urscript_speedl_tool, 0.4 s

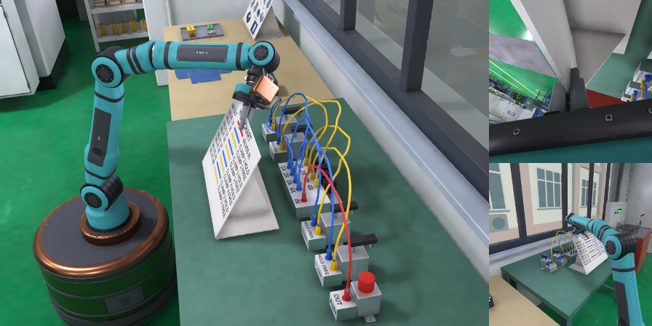R -52 752 1333, -34 75 -56, 86 49 14, 3. Base. Camera 1001, -4 55 83, 100 7 0

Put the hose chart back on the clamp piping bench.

speedl(in_tool([0.006, 0.008, 0.012, 0.00, 0.00, 0.00]), a=5)
rq_move(246)
set_base([0.000, 0.000, 0.000])
